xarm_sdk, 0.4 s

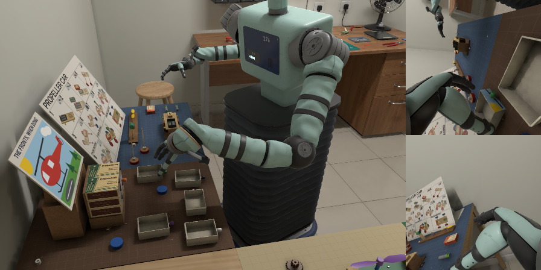R 244 -422 91, 55 78 -30, 80 -59 -5, 81, tips 13 -10 103, 18 89 104, 3 90 105. L 549 95 43, 53 -21 -82, 36 93 0, 70, tips 13 2 105, 18 -80 106, 4 -80 105. Base. Camera 843 856 637, -43 -74 -52, -86 51 -1
right.set_servo_cartesian([243.8, -421.6, 90.7, -169.6, -72.5, 43.7])
right.set_gripper_position(850)
right.move_thumb(12.6, -10.3, 103.3)
right.move_index(17.8, 89.0, 104.3)
right.move_middle(3.4, 89.6, 105.3)
left.set_servo_cartesian([548.9, 95.1, 42.7, 179.9, 34.7, 158.6])
left.set_gripper_position(736)
left.move_thumb(12.6, 2.0, 104.5)
left.move_index(18.2, -80.3, 105.6)
left.move_middle(3.5, -80.5, 105.2)
base.move(0.0, 0.0, 0.0)

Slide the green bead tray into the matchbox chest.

right.set_servo_cartesian([243.5, -421.6, 90.9, -169.7, -72.6, 43.8])
left.set_servo_cartesian([551.9, 95.2, 17.0, 179.7, 34.8, 158.6])
left.set_gripper_position(670)
left.move_thumb(12.6, -3.8, 105.1)
left.move_index(17.2, -77.5, 106.0)
left.move_middle(3.6, -79.1, 105.2)
base.move(0.1, 0.1, 0.0)
